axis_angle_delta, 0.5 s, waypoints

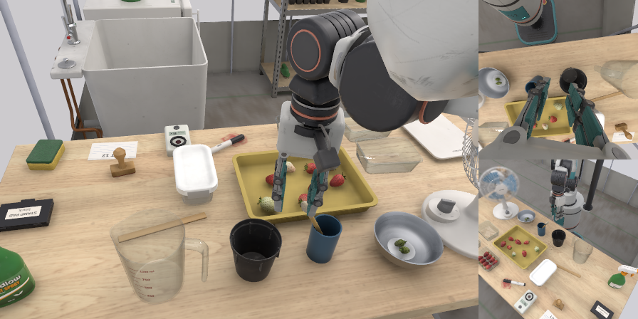R 446 199 233, -1 0 -100, 34 94 0, 40. Camera 56 391 655, 75 -18 -64, -20 -98 4

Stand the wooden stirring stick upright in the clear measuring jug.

position: 10.4 -2.3 0.0; rotation: -0.02 -0.02 -1.00 20.9; gripper: 4.1
